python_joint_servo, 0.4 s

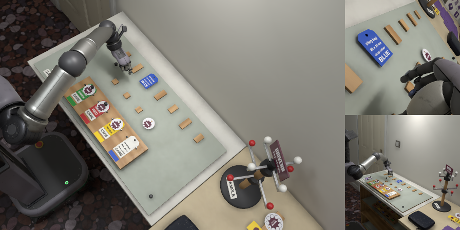R joints 119 -8 28 61 126 85 -47, 566 -62 80, 0 0 -100, -1 -100 0, 42, tips 13 2 104, 13 76 106, 5 36 62, -8 34 55. Torso joints 706. Base. Camera 110 -721 1314, 35 25 -90, 76 -64 11
arm.servo_j([2.083, -0.147, 0.496, 1.073, 2.206, 1.486, -0.823])
arm.gripper.move(0.042)
arm.move_thumb(0.013, 0.002, 0.104)
arm.move_index(0.013, 0.076, 0.106)
arm.move_middle(0.005, 0.036, 0.062)
arm.move_ring(-0.008, 0.034, 0.055)
torso.move(0.706)
base.move(0.000, 0.000, 0.000)

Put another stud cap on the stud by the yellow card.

arm.servo_j([2.085, -0.143, 0.495, 1.078, 2.206, 1.483, -0.823])
arm.move_thumb(0.012, 0.003, 0.104)
base.move(-0.001, 0.071, -0.001)
